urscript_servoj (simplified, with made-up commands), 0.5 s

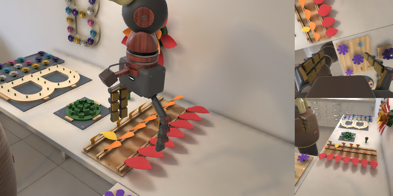R joints 44 5 33 98 0 44 -44, 400 -351 243, 0 0 -100, 0 -100 0, 132. Torso joints 344. Base. Camera 53 -737 647, 59 62 -51, 74 -66 6
servoj([0.7620, 0.0893, 0.5695, 1.7149, 0.0011, 0.7673, -0.7630])
rq_move(0)
set_torso([0.344])
set_base([0.000, 0.000, 0.0000])

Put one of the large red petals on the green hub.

servoj([0.7625, 0.0862, 0.5692, 1.7126, 0.0015, 0.7731, -0.7637])
set_torso([0.295])
set_base([0.000, 0.000, 0.0001])
